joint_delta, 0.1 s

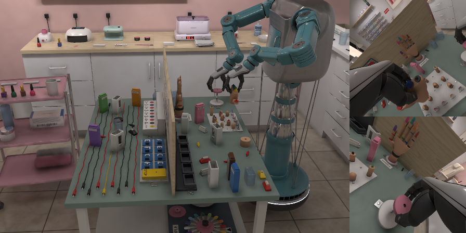R joints 72 13 -115 98 25 -74 110, 418 -13 97, -1 1 -100, 100 0 -1, 50, tips 16 12 124, 22 76 125, 4 76 125. L joints 66 69 -93 136 24 -68 82, 377 253 203, 0 0 -100, -100 0 0, 25, tips 15 -25 124, 22 -64 125, 4 -65 125. Torso joints 416. Base. Camera 767 1959 921, -4 -89 -45, -100 5 0

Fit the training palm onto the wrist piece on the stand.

R494498498491495505500485t501508499i499495499m500497499 L501500500501501499500485t502480494i499513496m500508497 B500500500
